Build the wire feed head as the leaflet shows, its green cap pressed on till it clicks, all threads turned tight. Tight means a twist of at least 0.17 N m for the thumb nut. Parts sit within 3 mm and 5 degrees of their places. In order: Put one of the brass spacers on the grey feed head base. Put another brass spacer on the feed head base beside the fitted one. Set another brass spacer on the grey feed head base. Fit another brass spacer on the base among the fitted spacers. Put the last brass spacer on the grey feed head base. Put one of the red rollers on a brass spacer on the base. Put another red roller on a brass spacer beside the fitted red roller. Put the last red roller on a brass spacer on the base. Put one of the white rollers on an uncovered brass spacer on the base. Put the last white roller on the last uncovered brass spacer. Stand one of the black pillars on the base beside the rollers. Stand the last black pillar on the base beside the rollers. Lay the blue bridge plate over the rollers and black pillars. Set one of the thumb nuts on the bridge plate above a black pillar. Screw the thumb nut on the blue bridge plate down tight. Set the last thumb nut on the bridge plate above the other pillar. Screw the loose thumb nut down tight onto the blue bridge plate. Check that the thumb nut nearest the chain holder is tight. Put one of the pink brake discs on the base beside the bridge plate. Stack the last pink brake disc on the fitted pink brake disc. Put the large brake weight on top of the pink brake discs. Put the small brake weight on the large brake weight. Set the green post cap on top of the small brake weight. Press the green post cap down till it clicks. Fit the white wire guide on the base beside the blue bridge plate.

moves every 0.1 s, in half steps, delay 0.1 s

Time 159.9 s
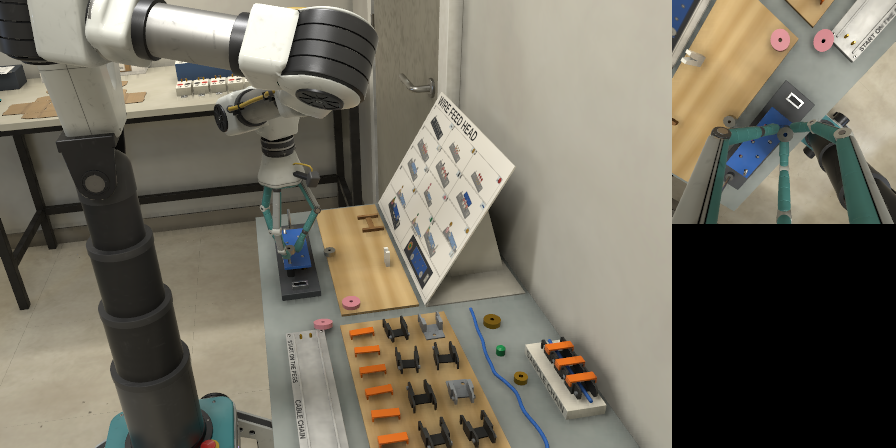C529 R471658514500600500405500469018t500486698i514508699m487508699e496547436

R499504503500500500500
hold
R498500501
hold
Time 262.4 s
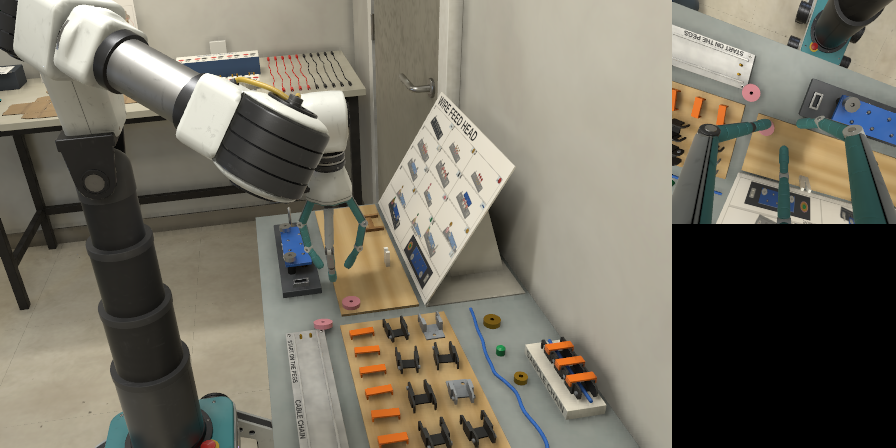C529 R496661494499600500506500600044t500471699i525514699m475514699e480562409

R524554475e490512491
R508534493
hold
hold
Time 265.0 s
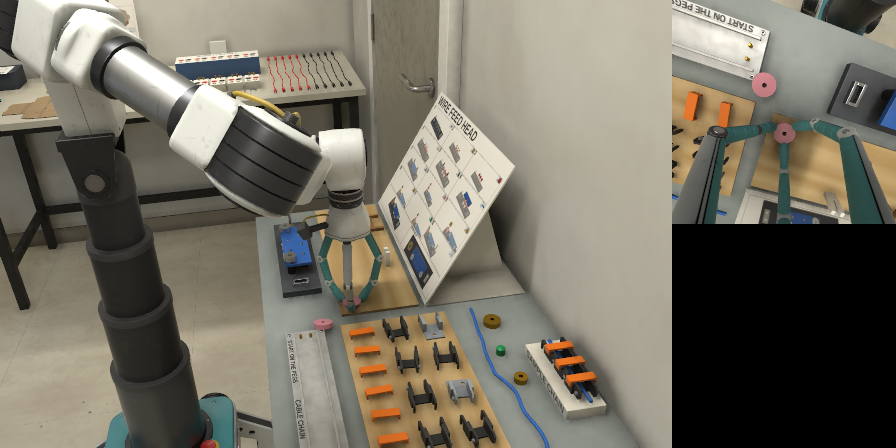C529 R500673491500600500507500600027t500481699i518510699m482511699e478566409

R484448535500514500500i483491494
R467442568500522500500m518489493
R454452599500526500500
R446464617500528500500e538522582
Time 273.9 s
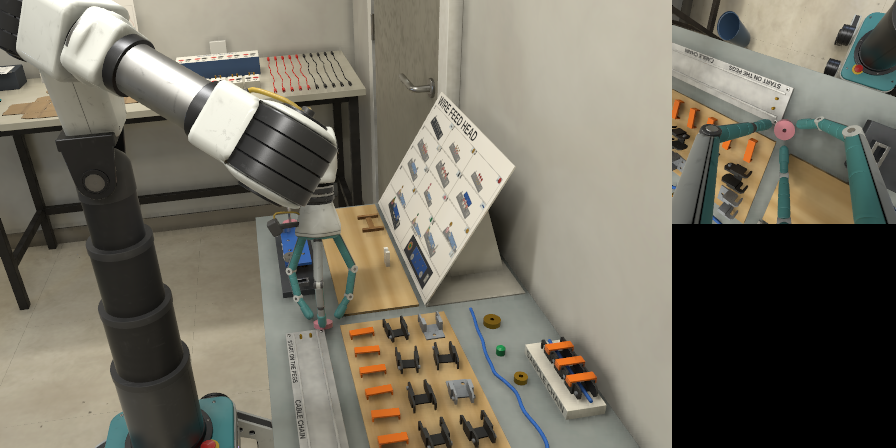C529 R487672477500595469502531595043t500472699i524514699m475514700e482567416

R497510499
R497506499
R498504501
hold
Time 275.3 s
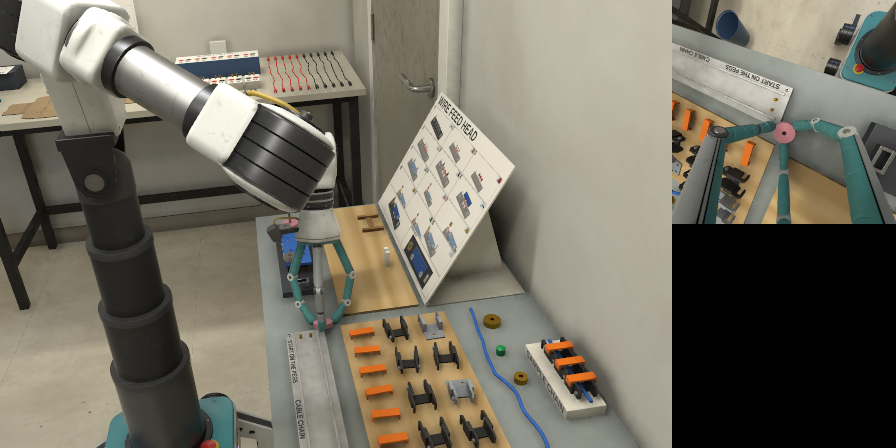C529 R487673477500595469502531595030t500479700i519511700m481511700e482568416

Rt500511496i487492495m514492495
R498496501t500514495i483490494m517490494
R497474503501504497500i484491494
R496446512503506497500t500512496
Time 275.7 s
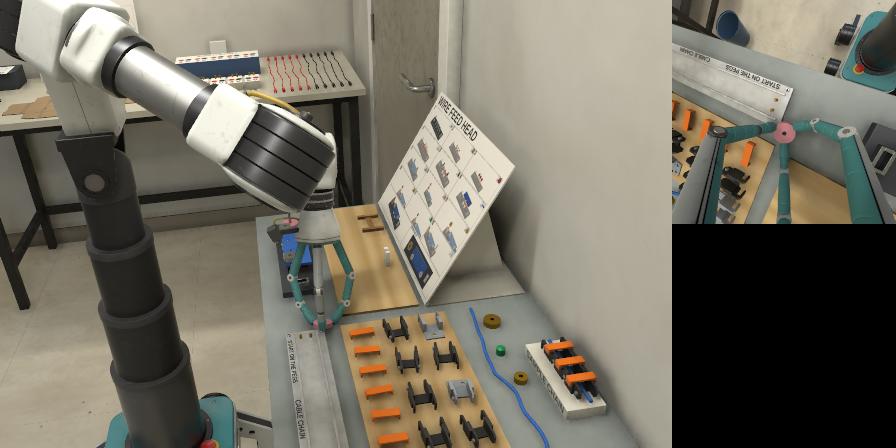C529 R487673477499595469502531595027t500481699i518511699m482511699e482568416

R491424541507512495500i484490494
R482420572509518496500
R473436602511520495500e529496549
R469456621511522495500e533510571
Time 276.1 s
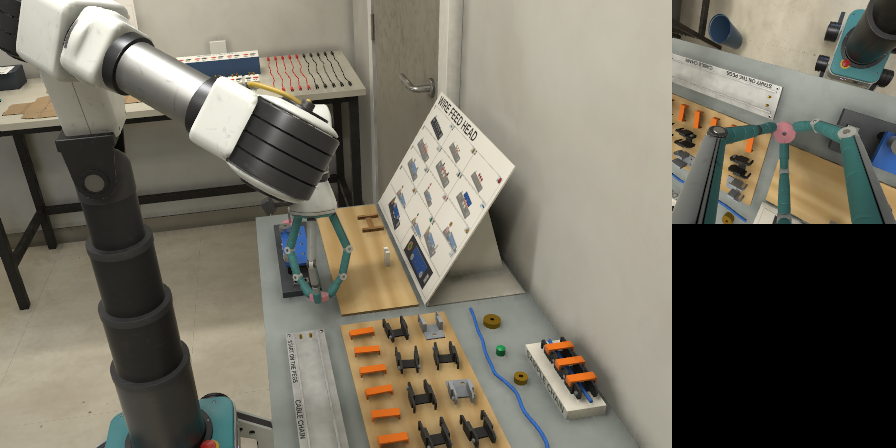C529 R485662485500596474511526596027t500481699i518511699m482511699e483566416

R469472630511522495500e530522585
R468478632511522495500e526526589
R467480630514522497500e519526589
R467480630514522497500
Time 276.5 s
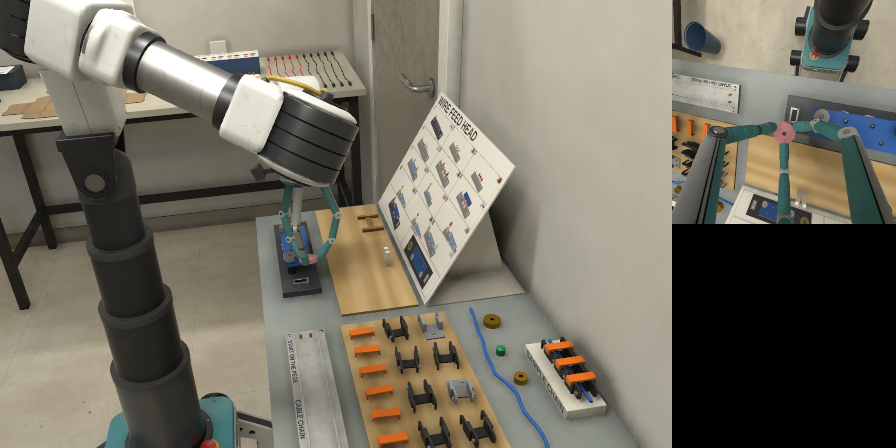C529 R480657508500598480524519595027t500481699i518511699m482511699e489569431

R467480630514522497500
R467480630514520497500
R467478630514520497500
R467480630516520496500
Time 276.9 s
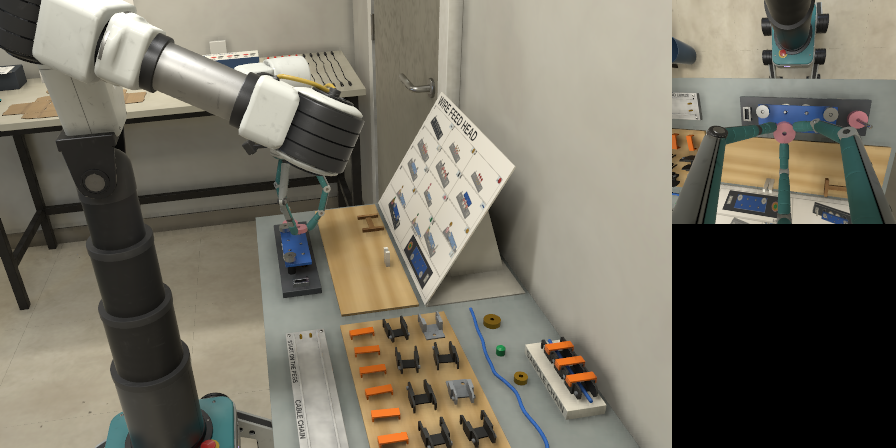C529 R474653534499599489538510592027t500481699i518511699m482511699e491574453

R469484630516522498500
R468492623514520498500i485489494m515489494e489520589
R476508599513518499500e487518568
R481522569510512498500
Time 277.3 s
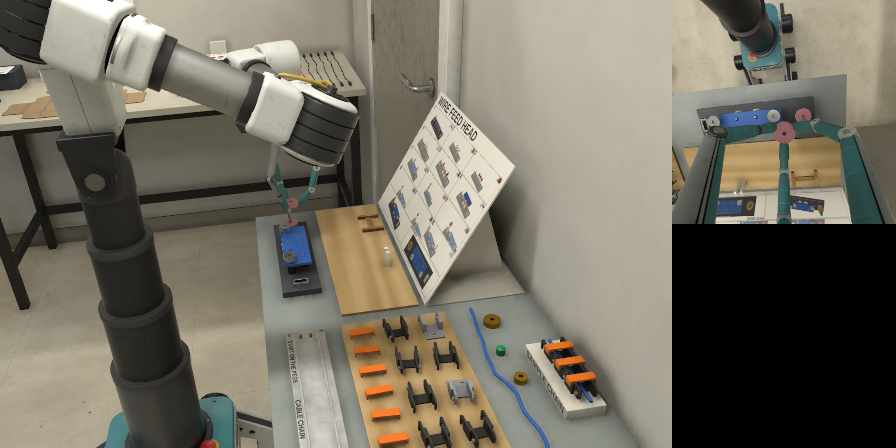C529 R470651554500600497549503587027t500481699i518511699m482510699e490578466

R488524535
R495516513
R499510503
R498506501
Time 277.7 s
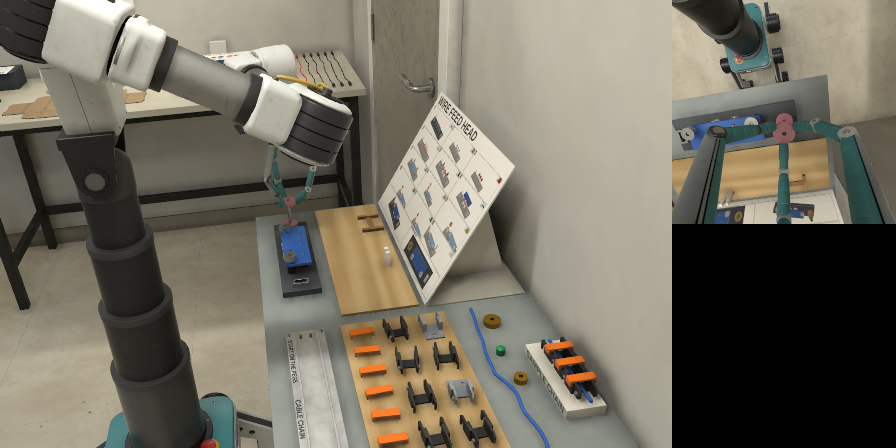C529 R468655561500600500552500585027t500481699i518510698m482510699e488581471

R498504501
hold
hold
hold
hold
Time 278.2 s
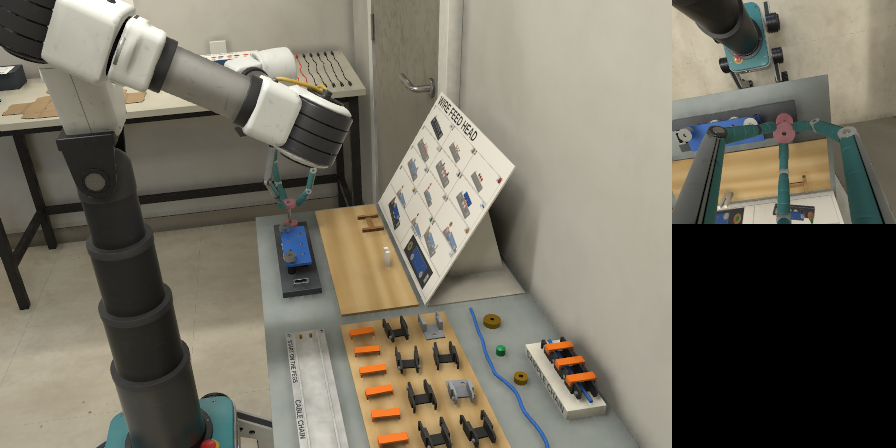C529 R468656561500600500552500585027t500481699i518510698m482510699e488581471

R497498503
R496500506
R496504506
R497508503
R496510502
R498512501
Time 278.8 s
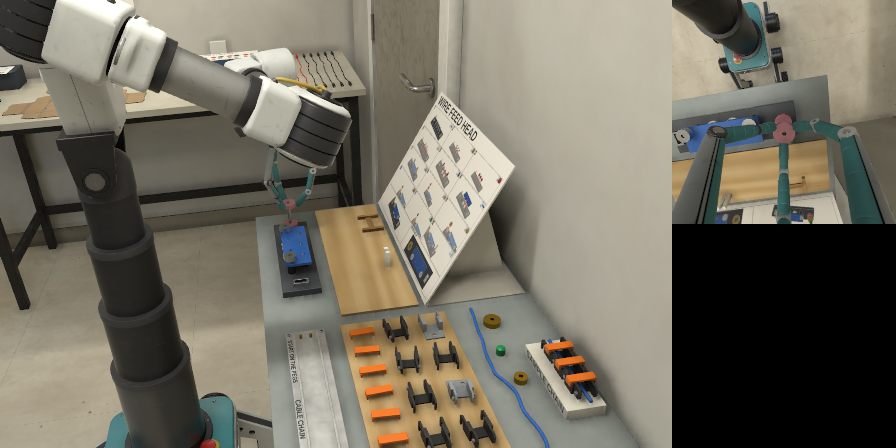C529 R468657561500600500552500585027t500481699i518510698m482510699e487582472

R498512501
R499514503i486489495
R499512503
R497512503
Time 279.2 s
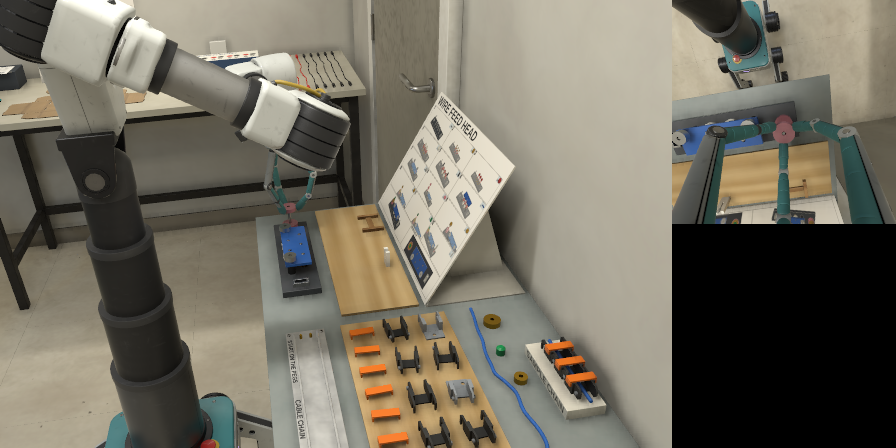C529 R468660561500600500552500585027t500480699i518510698m482509699e487583472

R496512502
R496512502
R496512502
R496514502
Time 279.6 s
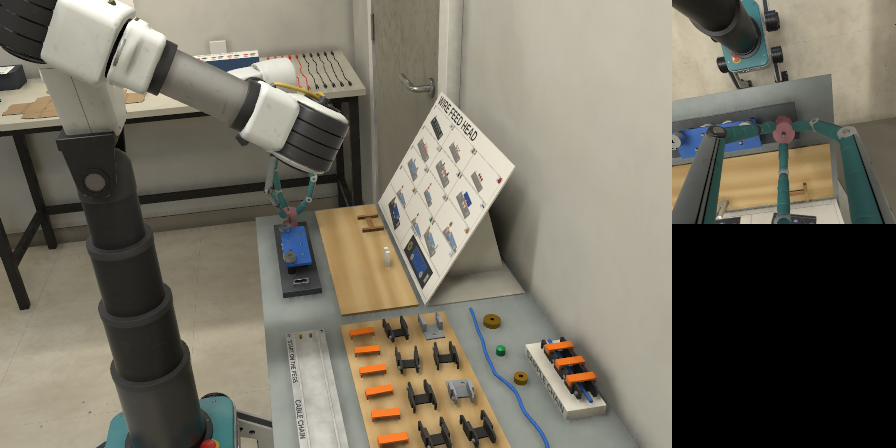C529 R468662561500600500552500585027t500480699i518510698m482509699e486583472

R498514501
R498514501
R499512503
R497512503
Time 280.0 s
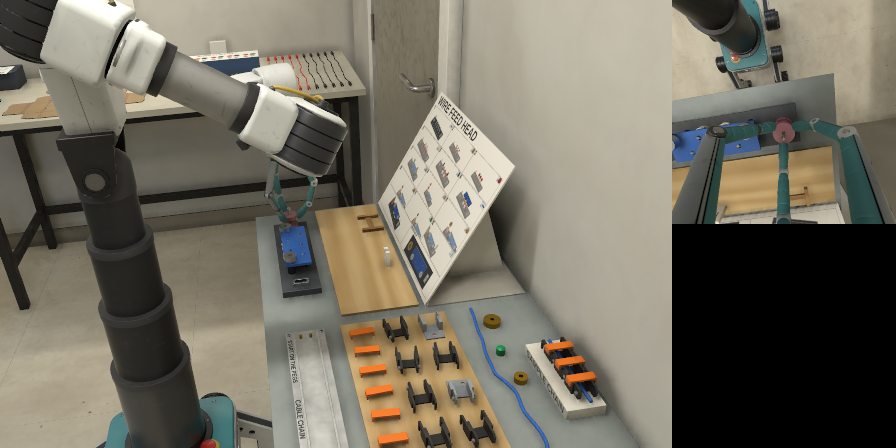C529 R468664561500600500552500585027t500480699i518510698m482509699e486585472

R497512503
R496512502
hold
hold
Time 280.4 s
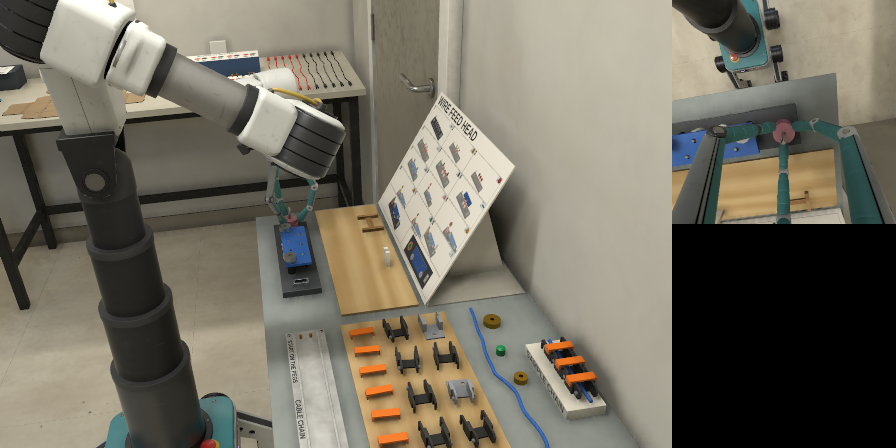C529 R468667561500600500552500585027t500480699i518510698m482509699e485586472

hold
R499498503500502500500t500509498i490492497m511492496
R499498503500504500500t500503499i497497499m504497499
Rt500499500i501500500m500501500
R496498502t500499500i501501500m499501500
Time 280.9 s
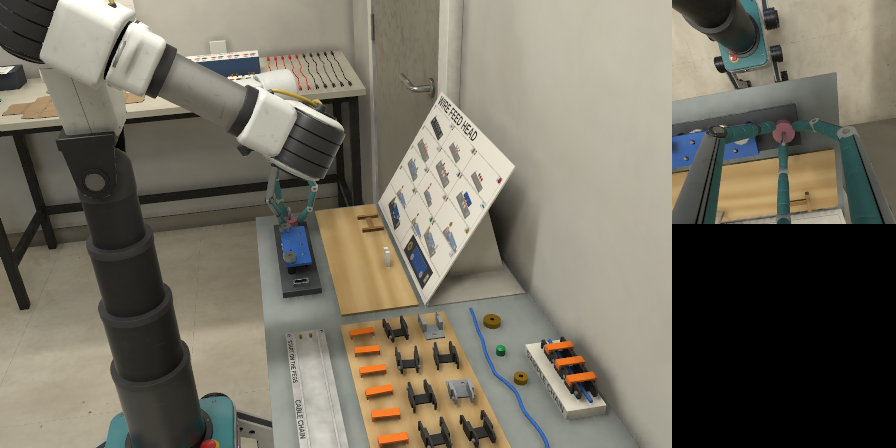C529 R468667561500600500553500585029t500479699i518510699m481509699e485586472

R498496501t500499500i501501500m499501500
R498490501t500498500i502501500m498501500
R498470501500498500500t500497500i503502500m497502500
R500448500t500497500
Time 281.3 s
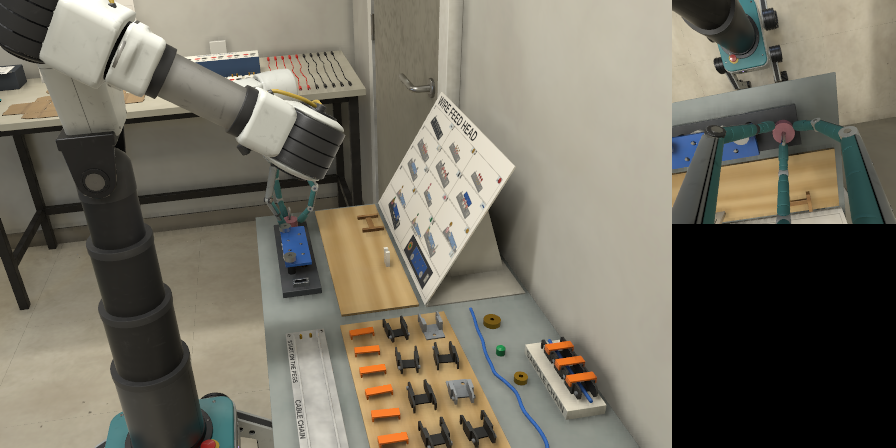C529 R468667561500600500553500585033t500477699i520511699m480511699e485586471

R509434485500496500500t500497500i502501500
R523432467i502501500m499501500
R544448439498496501500e527458435
R563468416498494501500t500499500
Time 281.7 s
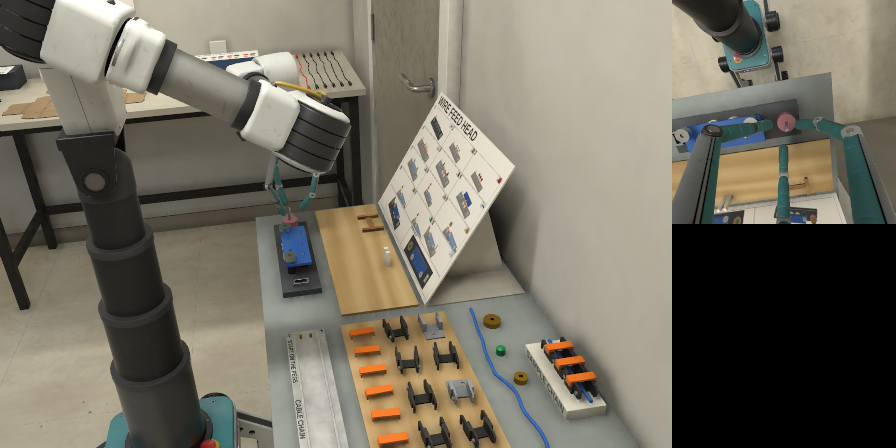C529 R470657559500600501552499585040t500474699i523513699m477513699e488582469

R575486402m500501500
R577494397500494500500
R577498397
R577498397500494500500
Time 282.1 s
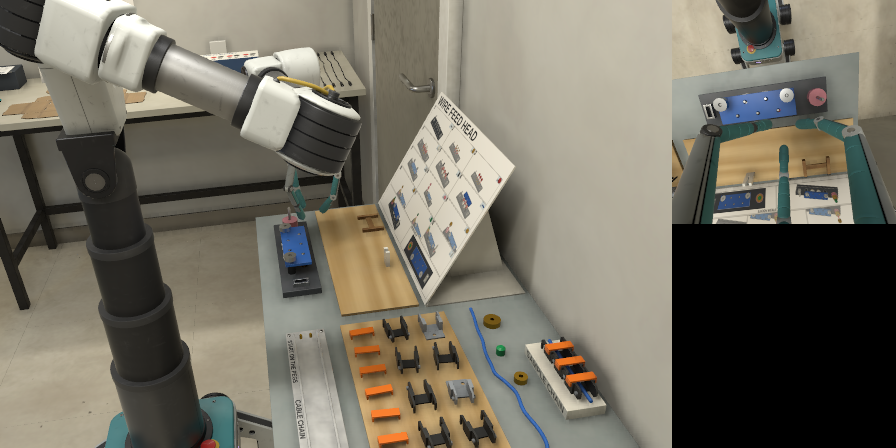C529 R482653543500600500549500587041t500473699i524513699m477514699e491575451

R577498397497494499500
R577498397497494499500e488464408
R577498397e484462409
R577498397500496500500
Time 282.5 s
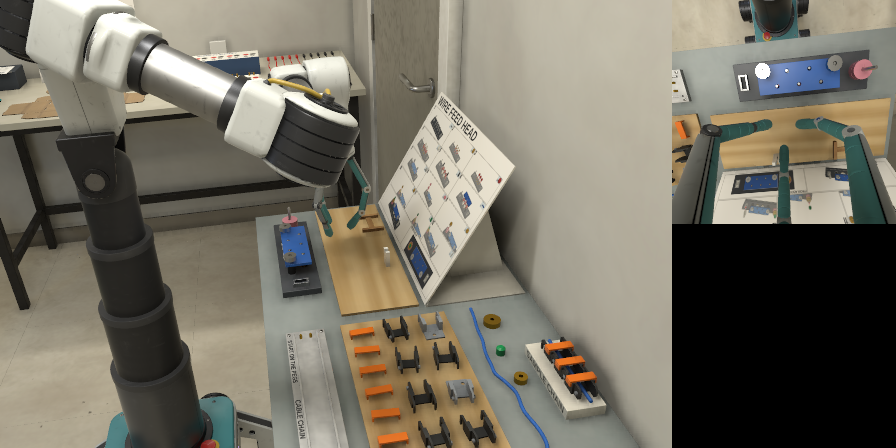C529 R496653524500600500546500589041t500473699i524513699m477514699e489570433

R577498397500494500500
R577498397500494500500
R577496397500494500500
R579496396
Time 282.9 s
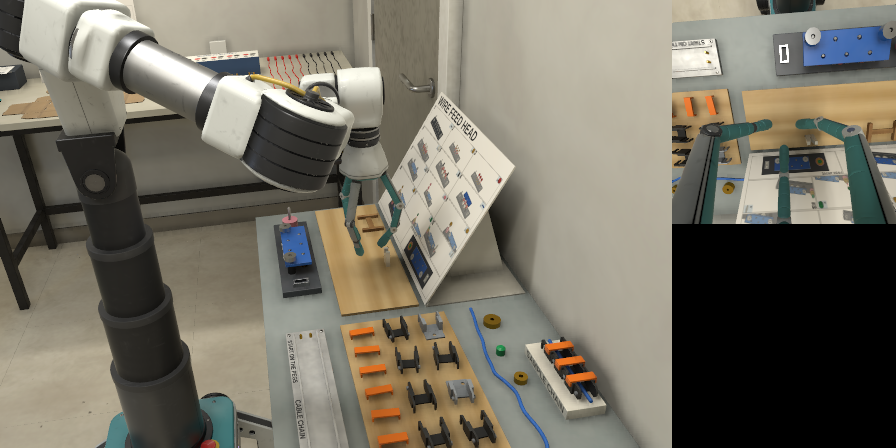C529 R512653503500600500543500590041t500473699i524513699m477514699e484563416

R579498398499494498500e479468448
R581498402497494499500
R585498407
R592496413500496500500
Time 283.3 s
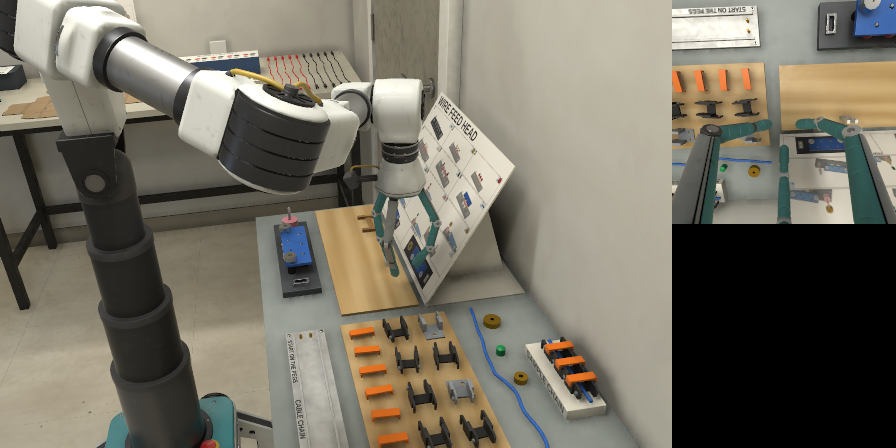C529 R526653485500600500540500592041t500473699i524513699m477514699e481558408

R599498425500494500500
R608498443499494498500
R612504473499494498500
R611514502
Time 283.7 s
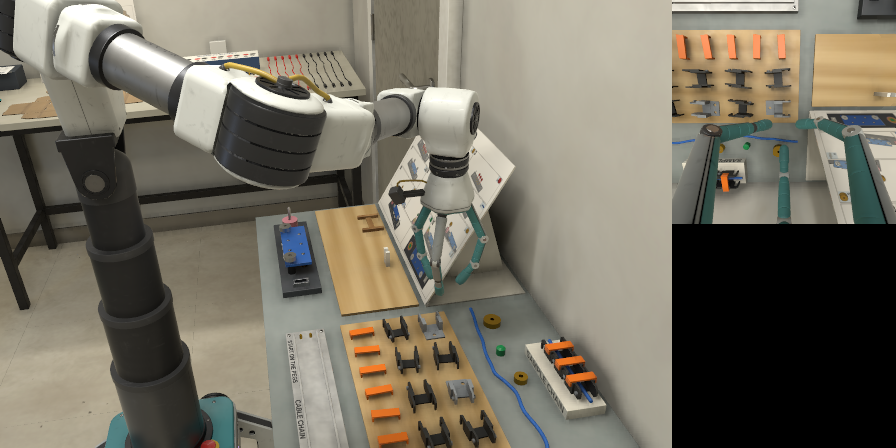C529 R542653473499600500537500593041t500473699i524513699m477514699e481557408

R590544515499496498500e540524583
R565572517499496498500e531534580
R534580510
R513568505
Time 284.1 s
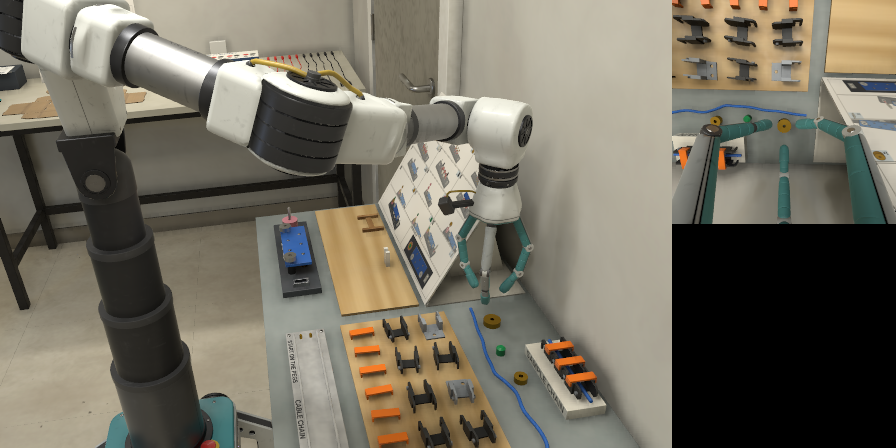C529 R559660473499600500535500594041t500473699i524513699m477514699e488560422

R501542502
hold
hold
R496498502
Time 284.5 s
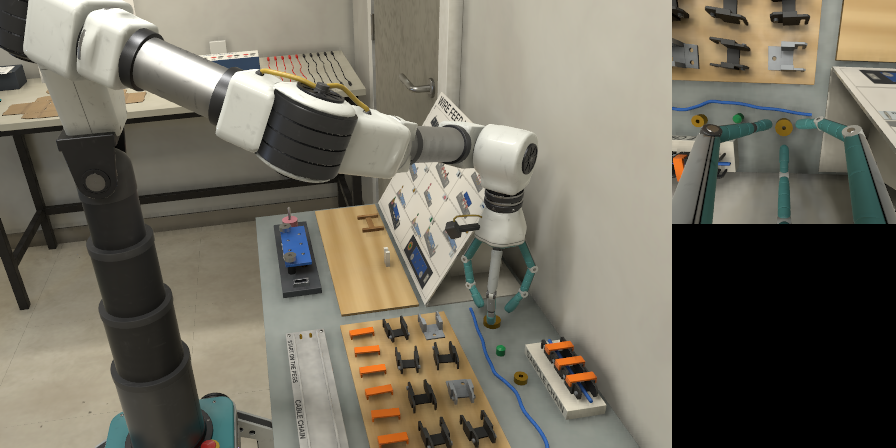C529 R561670474499600500534500594041t500473699i524513699m477514699e489565426

hold
hold
hold
R498504501
R498510501
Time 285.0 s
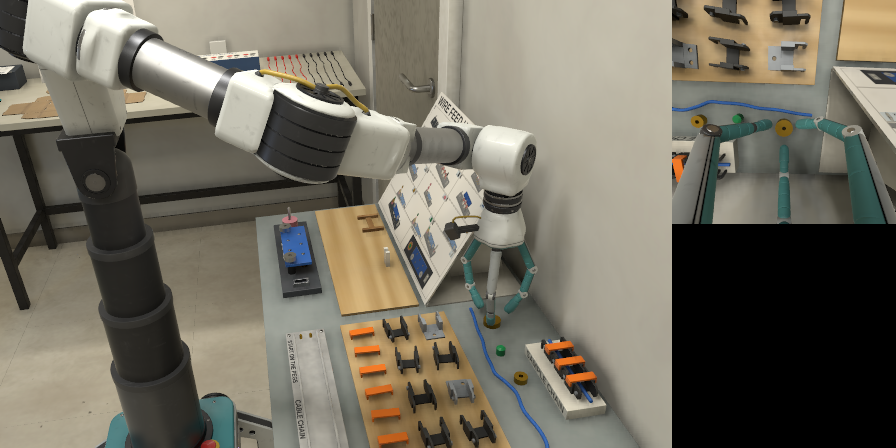C529 R561670474500600500534500594041t500473699i524513699m477514699e488565426

R496516502
R496518502
R496516502
R498512501
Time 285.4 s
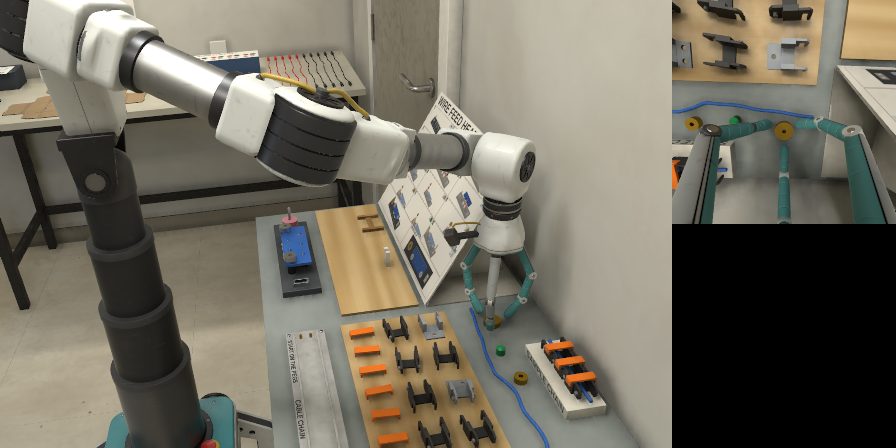C529 R561673474500600500534500594041t500473699i524513699m477514699e488567427

R498506501
hold
hold
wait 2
Rt500502500i499499500m502499500
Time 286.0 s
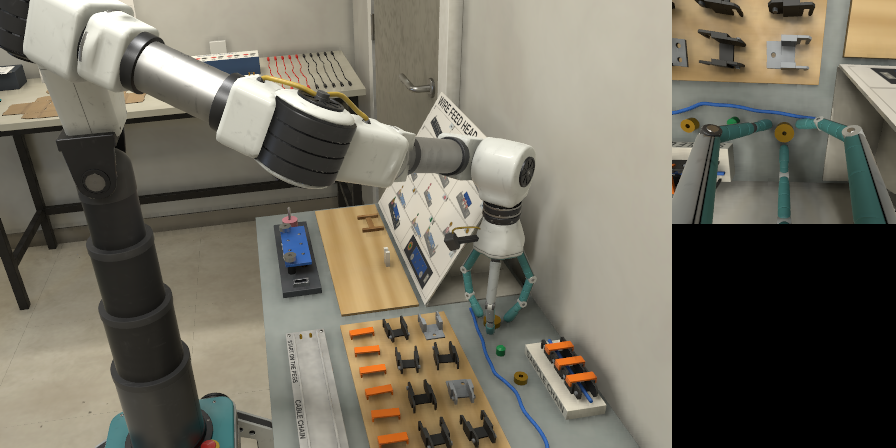C529 R561675474500600500534500594041t500473699i524513699m477514699e488567428

Rt500504500i497498500m504498500
Rt500504500
Rt500504500i497498500m504498500
Rt500504500i497498500m504498500
Rt500504500i497498500m503498500
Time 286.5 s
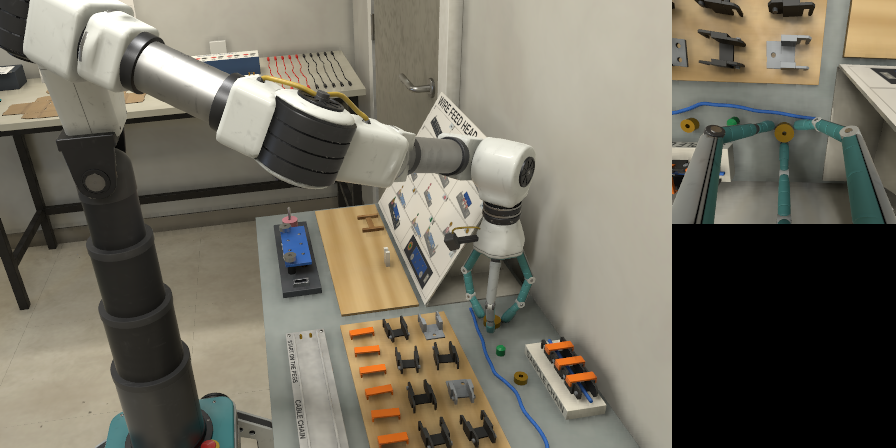C529 R561675474500600500534500594033t500477699i521511699m481512699e488567428

Rt500504500i497499500m503497500
Rt500504500i497499500m503497500
Rt500501500i500501500m500499500
Rt500505498i494496498m507496497
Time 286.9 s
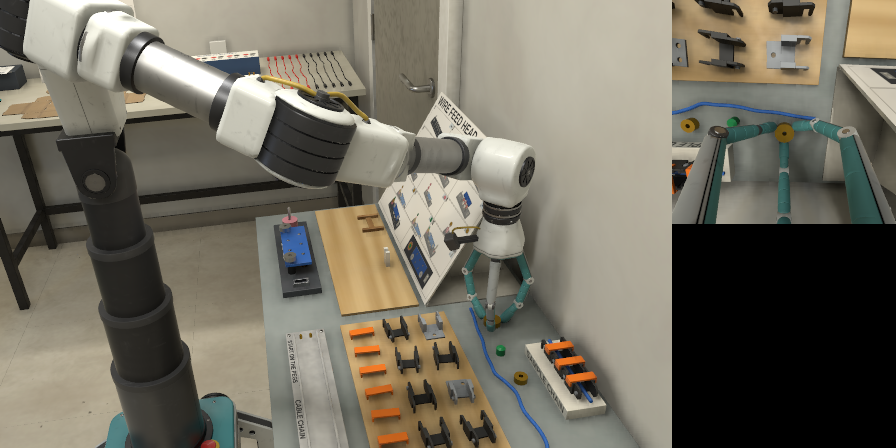C529 R561674474500600500534500594026t500481700i518510699m484510700e488567428

Rt500510497i487492496m513492495
Rt500513495i483489494m518490493
R496492502i484491494m517490494
R494470502t500512496
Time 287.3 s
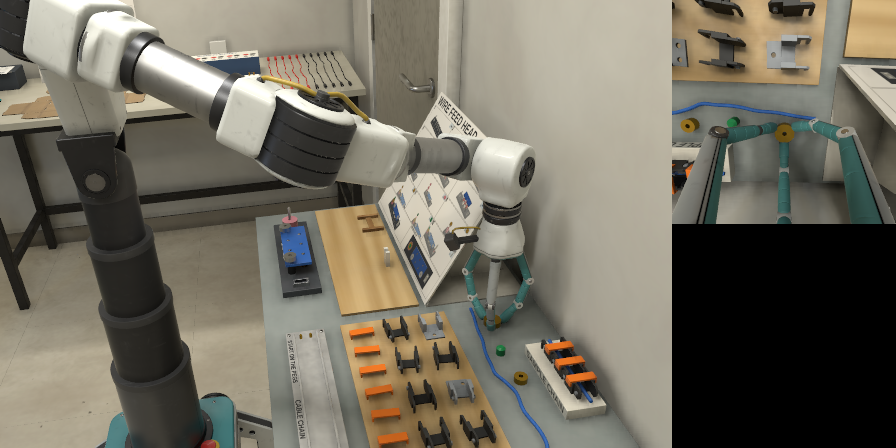C529 R561675474500600500534500594023t500482699i517509699m485509699e488567428

R487444499
R459426491497502499500
R425426485498504501500e472460416
R395444491500506500500e464468411
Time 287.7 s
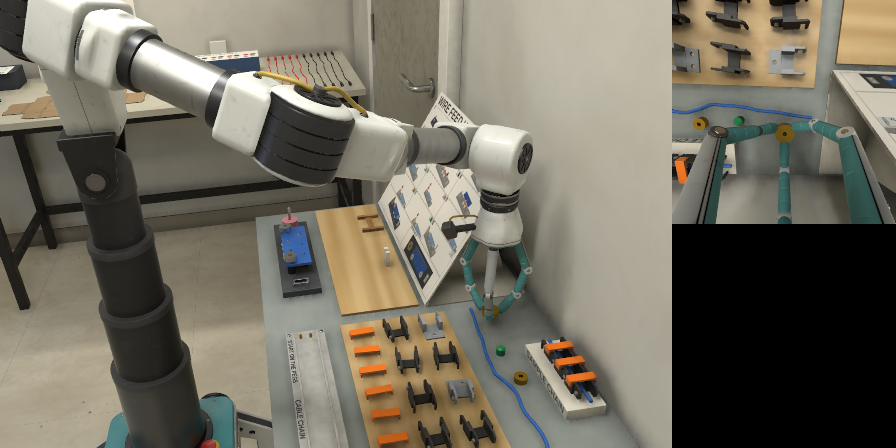C529 R559667473500600500534500594023t500483698i517509699m485510699e487564423

R379466506501506502500e460482423
R379480537501506502500e469496450
R384486565e482506477
R391488588500504500500e500510504
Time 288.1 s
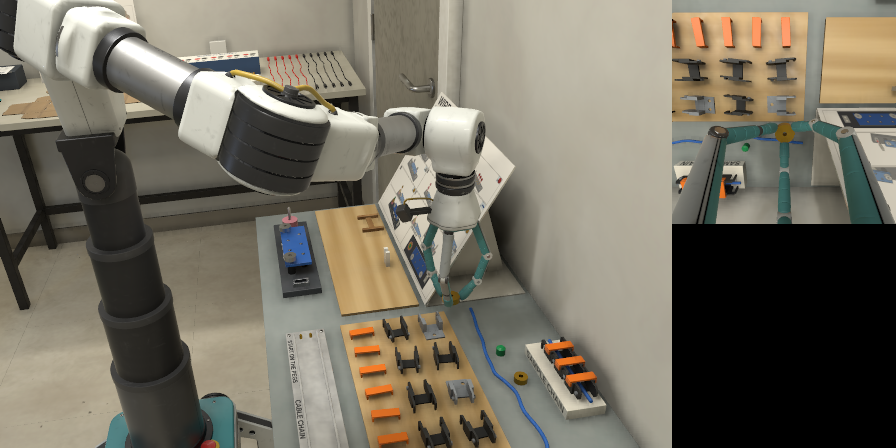C529 R537660475500600500538500592023t500483698i517509699m485510699e480560408

R398488600498506501500
R405486606501506502500t500511497i483492494
R411486610501506502500
R414486611501506502500
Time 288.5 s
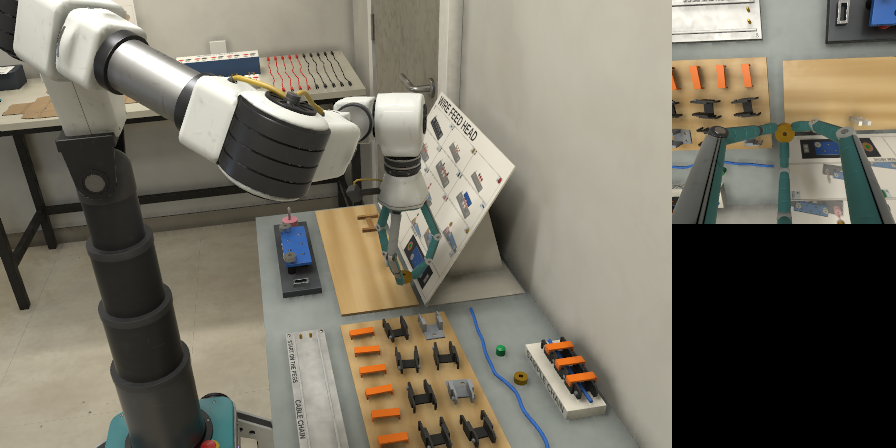C529 R520658492500600500541500591023t500483698i516509699m485510699e482564413

R414486613
R414486613500506500500
R414486613e525524576
R414486611500506500500e525522583
